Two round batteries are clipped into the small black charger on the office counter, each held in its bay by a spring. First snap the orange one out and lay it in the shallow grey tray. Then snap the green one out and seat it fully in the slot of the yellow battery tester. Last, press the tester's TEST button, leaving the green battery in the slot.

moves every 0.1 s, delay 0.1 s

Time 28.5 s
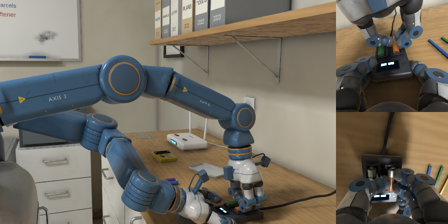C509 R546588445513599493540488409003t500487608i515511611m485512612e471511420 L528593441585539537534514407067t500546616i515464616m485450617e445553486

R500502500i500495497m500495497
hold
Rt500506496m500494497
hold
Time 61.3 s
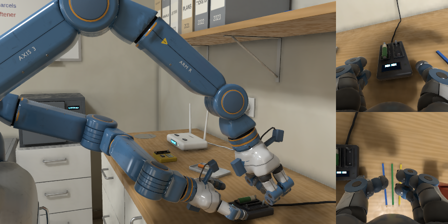C509 R551568415547588507535488407011t500483607i515516609m484516609e462478398 L535590447584539538535514408082t500553616i515447618m485449617e445553487

Rt500500501i500499500m501500500 L504511502t500495500m500505500
Rt500501499m500499499 L502507501t500501500m500501500
Rt500502499i500498499m500498499 Lt500496500i500501500m499505500
Rt500500501i500500501m500500501 L500501501t500489499i500504500m500509499
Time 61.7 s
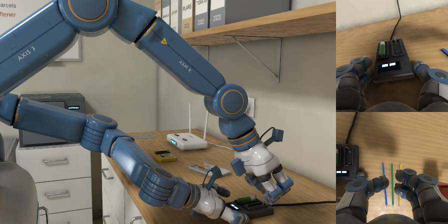C509 R551568415547588507535488407009t500484607i515515609m485515608e462478398 L537593447584539538535514407075t500550616i515454617m485451617e445553486

Lt500484498i500508500m500513499
R500500504500500501500t500499501i500501501 Lt500484498i500509500m500514499
R500500510499500502500 Lt500487498
R500500518499500504500 Lt500489498i500503500m500514499
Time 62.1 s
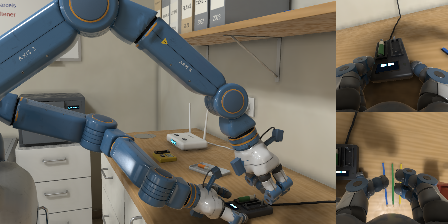C509 R551568417546589506535489407009t500483608i515515609m485515609e462478400 L537593447584539538535514407068t500546615i515461617m485450617e445553486

R498501523499500507500 L499499500t500490498
R497502526498499509500 L496499497m500514499
R495503528498499510500 L493500493t500491499i500499500
R493504529498499511500 L490500490
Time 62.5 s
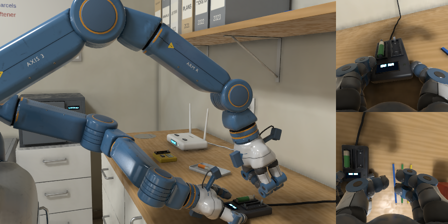C509 R550569428534594504537491408010t500483608i515515610m485515610e464484407 L535593446584539538535514407067t500545615i515462617m485449617e445553486

R492506528498500512500 L488499489t500492499
R491507527498500512500 L488499489
R489508526498499512500 L488500489
R487509525498499512500 L489500490
